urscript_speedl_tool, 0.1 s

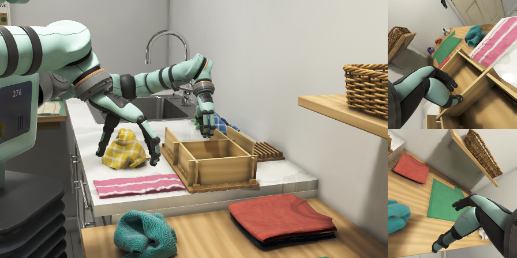R -106 240 682, 0 100 0, 97 0 -23, 81, tips 13 -10 103, 18 89 104, 3 90 105. L 43 339 1175, 2 100 -2, -31 3 95, 19, tips 13 -23 104, 18 -55 105, 3 -55 105. Base. Camera 443, 1 27 96, 100 -3 0

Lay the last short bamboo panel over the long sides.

speedl(in_tool([0.000, 0.000, 0.000, 0.00, 0.00, 0.00]), a=5) # right
rq_move(0) # right
set_thumb([0.000, 0.000, 0.000]) # right
set_index([0.000, 0.000, 0.000]) # right
set_middle([0.000, 0.000, 0.000]) # right
speedl(in_tool([-0.012, 0.005, -0.003, 0.00, 0.00, -0.18]), a=5) # left
rq_move(195) # left
set_thumb([0.000, 0.000, 0.000]) # left
set_index([0.000, 0.000, 0.000]) # left
set_middle([0.000, 0.000, 0.000]) # left
set_base([0.000, 0.000, 0.00])
